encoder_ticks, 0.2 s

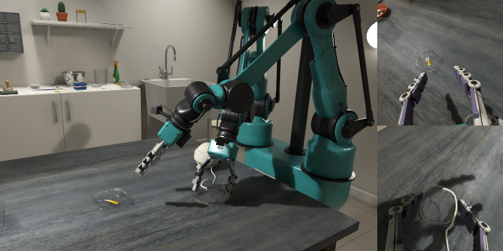R joints -32 21 161 -3 56 6, 440 66 20, 49 26 -83, 46 -89 0, 89. L joints -10 23 131 24 63 135, 611 -14 114, 39 -43 -81, -75 -66 0, 70. Torso joints 17. Camera 935 721 446, -51 -82 -26, -85 52 2
1680,2291,3881,2012,2691,2115,89,1939,2315,3540,2322,2762,3587,70,17

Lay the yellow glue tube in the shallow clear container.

1680,2291,3881,2012,2691,2115,114,1939,2315,3540,2322,2762,3587,70,17
